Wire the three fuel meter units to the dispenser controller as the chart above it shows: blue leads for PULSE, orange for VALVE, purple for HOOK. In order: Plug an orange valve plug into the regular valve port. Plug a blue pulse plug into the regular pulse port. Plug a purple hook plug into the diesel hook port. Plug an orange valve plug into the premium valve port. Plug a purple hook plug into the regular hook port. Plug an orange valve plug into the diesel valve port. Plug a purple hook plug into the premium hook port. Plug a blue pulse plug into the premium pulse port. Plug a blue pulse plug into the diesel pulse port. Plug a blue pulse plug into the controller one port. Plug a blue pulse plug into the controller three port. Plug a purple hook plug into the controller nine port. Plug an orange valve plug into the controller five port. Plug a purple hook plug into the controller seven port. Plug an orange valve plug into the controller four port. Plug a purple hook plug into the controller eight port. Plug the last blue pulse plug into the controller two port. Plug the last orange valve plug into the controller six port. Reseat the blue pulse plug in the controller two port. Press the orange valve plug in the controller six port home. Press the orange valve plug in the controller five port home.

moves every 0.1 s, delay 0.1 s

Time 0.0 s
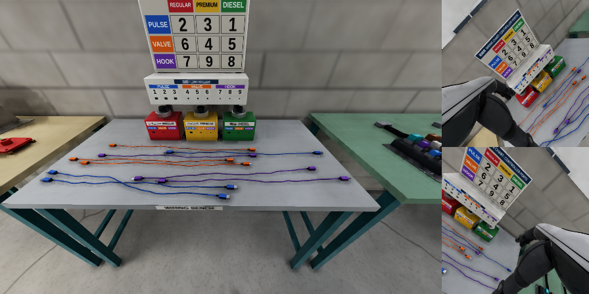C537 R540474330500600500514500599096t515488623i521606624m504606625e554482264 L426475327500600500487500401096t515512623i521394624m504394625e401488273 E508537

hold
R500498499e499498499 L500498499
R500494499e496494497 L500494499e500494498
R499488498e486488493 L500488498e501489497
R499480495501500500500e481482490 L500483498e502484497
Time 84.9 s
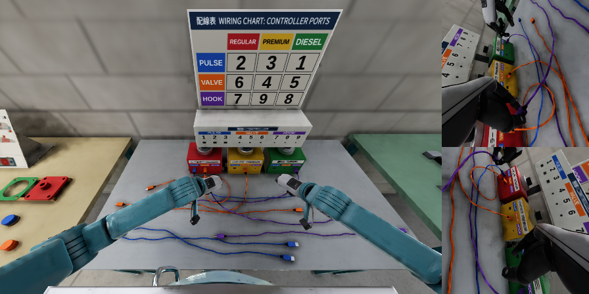C546 R566640326528591532442490581016t515525625i515569625m506544574e614591236 L487640331480591537411499455001t515464624i517441626m507455563e410598272 E500546

R516509489498519498500 L508502527500520499500
R515509490497519498500 L507504527500519499500
R515511490497518498500 L506508525499519500500
R515512490497518498500e487511494 L504513522499519500500
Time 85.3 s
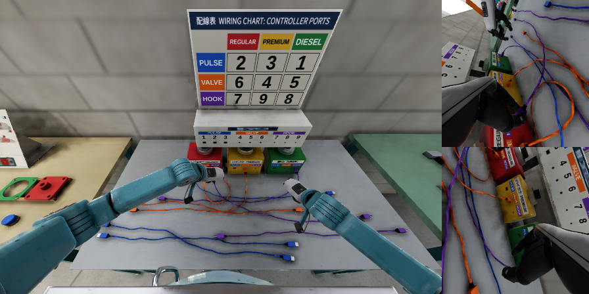C546 R573643321537591520466494594016t515525625i515569625m506544574e608596231 L490642343492591541402500482001t515464624i516441626m507455562e411590283 E500546

R515511491497518499500 L502517519500515499500
R514511491497518499500 L500519517501508499500
R513510492497516499500 L499516512
R512509493498512499500 L500508505500501500500t503482493i503519493
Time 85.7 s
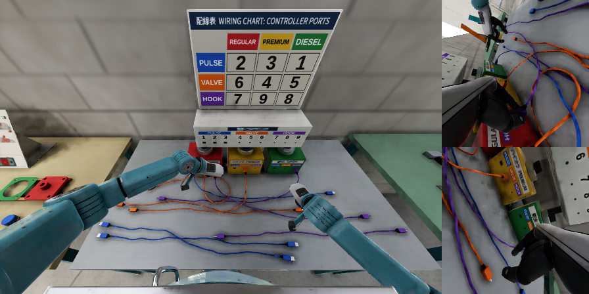C546 R579648316542591505491498600016t515525625i515569625m506544574e603601229 L491649351500591542400500500001t515464624i516441626m507455562e416588287 E500546

R508506495499507500500 Lt503489496i502511496
R504503497499503500500
Li502512496
L499500500t501488496
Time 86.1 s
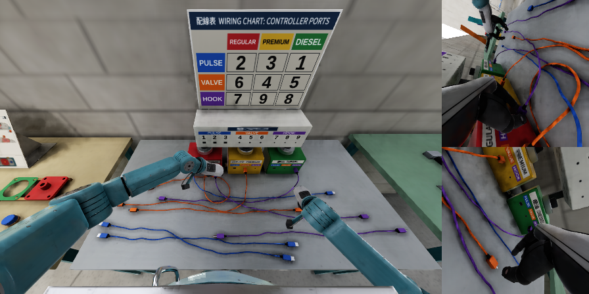C546 R582650314542591500501500600016t515525625i515569625m506544574e601601229 L492650352500591542400500500002t516465624i516440626m507455562e417588288 E500546

hold
hold
L500499502499504500500
L499498505499507500500
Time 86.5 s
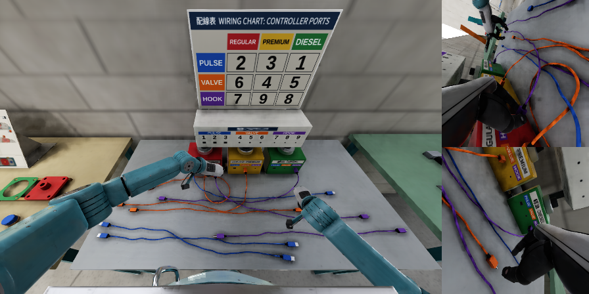C546 R582650314542591500500500600016t515525625i515569625m506544574e602601229 L491650352501591541400500502002t516465624i516440626m507455562e417587288 E500546

L500498507
L500498507500502500500
L500499506
L500500506
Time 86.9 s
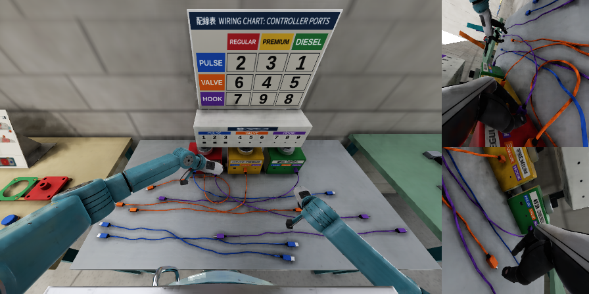C546 R582650314542591500500500600016t515525625i515569625m506544574e601601229 L491650355503591541400500507002t516465624i516440626m507455562e419586290 E500546

Lt500489497
hold
Lt499487496i502514495
Lt499485495i503516494
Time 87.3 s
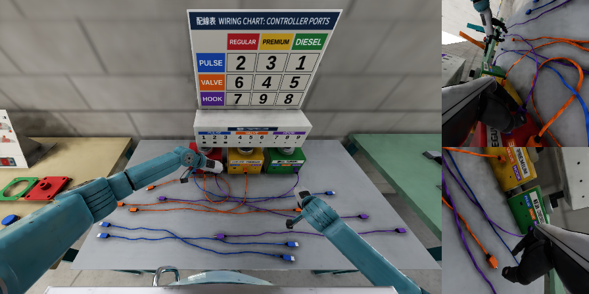C546 R582650314542591500500500600016t515525625i515569625m506544574e601601229 L491650355503591541400500507002t517465624i516440626m507455562e419586290 E500546

Lt499482494i503519493
L499500502500502500500t500476490i504524489
L498500504500505500500t501473488i505527487
L498500506500507500500t501472487i505529486
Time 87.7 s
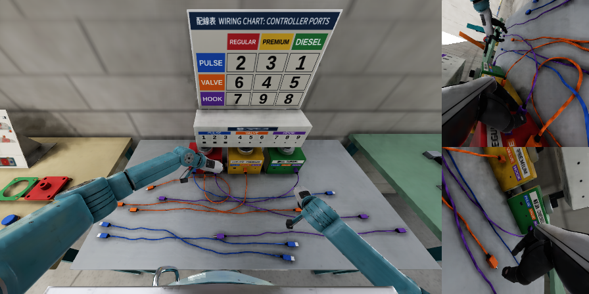C546 R582650315542591500500500600016t515525625i515569625m506544574e602601229 L491650356504591541400500509001t517464624i518441626m507455562e420585291 E500546

L500500506500507500500
L500500507501507500500
L499500507501506500500t501473488
L498499508500505500500
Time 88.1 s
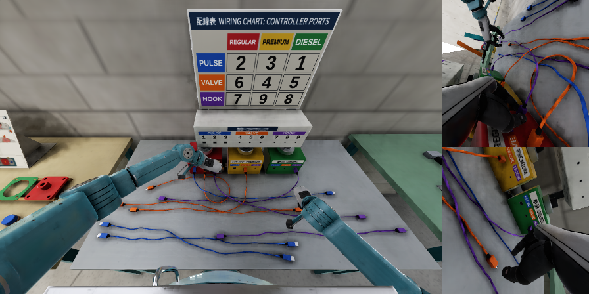C546 R582650315542591500500500600016t515525625i515569625m506544574e601601229 L491650357508591540402500520001t518463624i516440626m507455562e423585292 E500546

L498500509500505500500
L498500509501505500500
L497500509501505500500t497474488
L497500509501504500500
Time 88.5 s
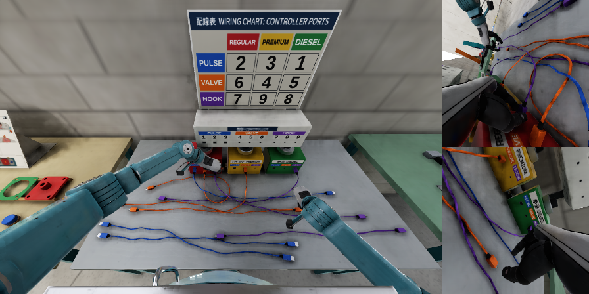C546 R582650315542591500500500600016t515525625i515569625m506544574e601601229 L491650359512591539404500528000t520463624i516440626m507455562e426584294 E500546

hold
hold
hold
R500513501t500503500i500499500 L498501502t497487495i502516494
